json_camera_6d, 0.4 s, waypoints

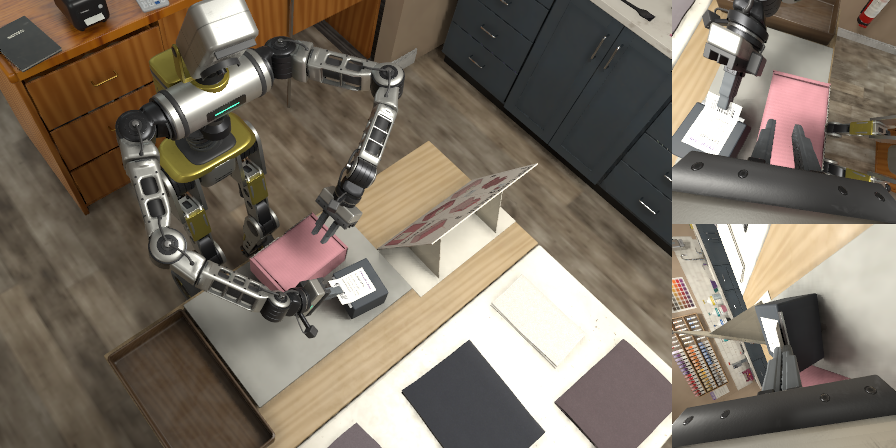R 1 180 1570, 71 -9 70, -51 63 59, 0. L -40 28 1543, -49 73 48, -68 -66 31, 24. Base. Camera 1546, 9 -50 -86
{"right": {"position": [0.001, 0.180, 1.570], "rotation": [0.492, 0.773, -0.400, -0.509, 0.628, 0.589], "gripper": 0.000}, "left": {"position": [-0.040, 0.028, 1.543], "rotation": [-0.546, 0.171, -0.820, -0.679, -0.664, 0.313], "gripper": 0.024}, "base": [0.000, 0.000, 0.000]}

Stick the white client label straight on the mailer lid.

{"right": {"position": [0.002, 0.177, 1.567], "rotation": [0.491, 0.774, -0.400, -0.509, 0.628, 0.589], "gripper": 0.000}, "left": {"position": [-0.040, 0.028, 1.543], "rotation": [-0.546, 0.171, -0.820, -0.679, -0.664, 0.313], "gripper": 0.024}, "base": [0.000, 0.000, 0.000]}
